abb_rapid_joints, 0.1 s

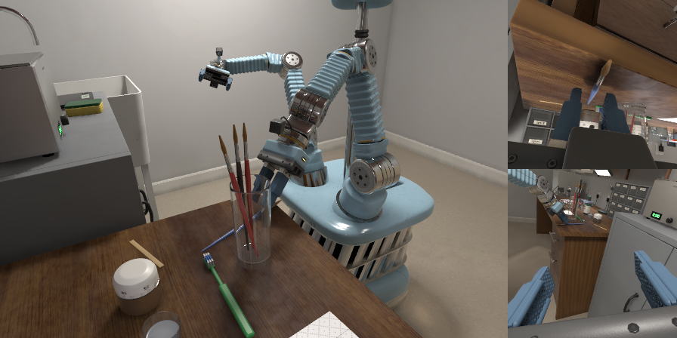R joints -45 -30 -58 105 41 75 68, 374 -314 161, 42 90 -7, 85 -37 37, 94. L joints 92 -35 65 114 34 30 154, 521 338 35, 67 23 -71, -32 95 0, 27. Torso joints 239. Camera 789 877 391, -38 -82 -43, -89 44 -5
T_ROB_R: MoveAbsJ [-44.7,-30.3,-57.8,105.0,41.2,75.1,67.6], vmax, fine, tool0;
T_ROB_R: g_MoveTo 94.0;
T_ROB_L: MoveAbsJ [92.1,-35.4,64.9,113.7,34.0,29.8,153.7], vmax, fine, tool0;
T_ROB_L: g_MoveTo 26.6;
Set_torso [238.6];

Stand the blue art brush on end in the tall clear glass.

T_ROB_L: MoveAbsJ [93.0,-34.8,66.0,113.9,34.1,28.7,153.4], vmax, fine, tool0;
